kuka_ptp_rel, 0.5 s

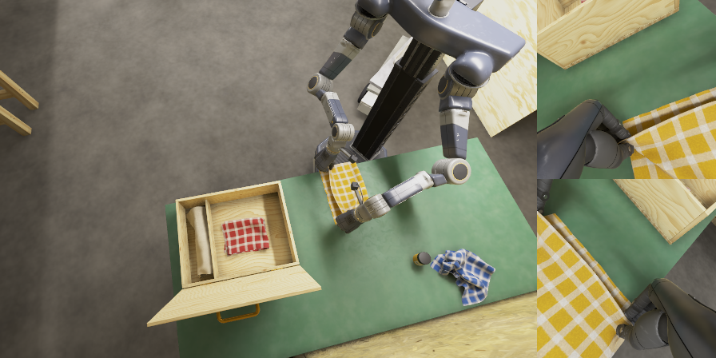R joints -3 45 -55 75 23 -91 70, 479 64 878, -31 17 -93, 92 -18 -34, 0, tips 14 39 125, 17 51 126, 3 48 126, -13 47 122, -27 48 110. L joints 40 66 -78 55 70 -69 -3, 590 269 878, -35 1 -94, -90 29 34, 0, tips 12 -44 124, 18 -53 126, 3 -50 126, -13 -47 122, -27 -49 109. Torso joints 631. Base. Camera 1039 295 2060, -25 -29 -92, -75 66 0

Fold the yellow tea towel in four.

R: PTP_REL {A1 1.02, A2 -2.70, A3 -7.78, A4 4.89, A5 -12.76, A6 1.90, A7 6.30}
L: PTP_REL {A1 9.21, A2 -6.10, A3 -1.04, A4 11.33, A5 -6.32, A6 10.60, A7 0.00}
